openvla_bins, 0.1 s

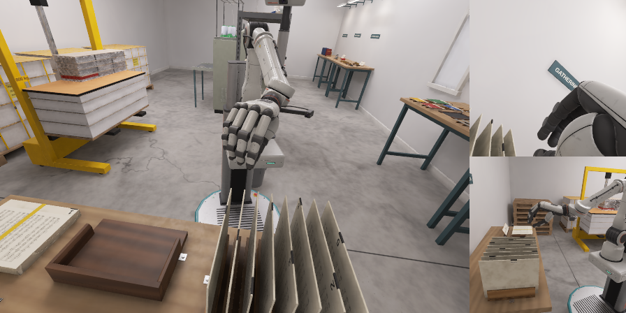R 36 9 519, -34 93 -13, -27 -23 -93, 14, tips 22 48 176, 30 84 178, 6 84 178, -18 85 173, -39 88 155. Camera 616, 5 -86 -51

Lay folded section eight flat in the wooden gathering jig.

132 131 126 134 115 129 27 128 128 128 128 128 128 128 128 128 128 128 128 128 128 128
